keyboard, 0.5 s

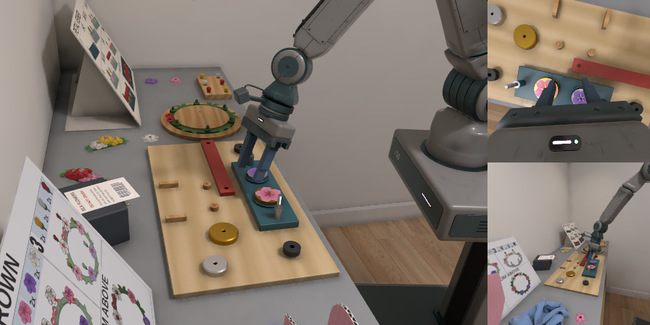R 49 511 858, -29 94 -18, -54 0 84, 51. Camera 586, 3 50 86, 100 -7 0

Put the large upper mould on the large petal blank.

> a33 s99 z25
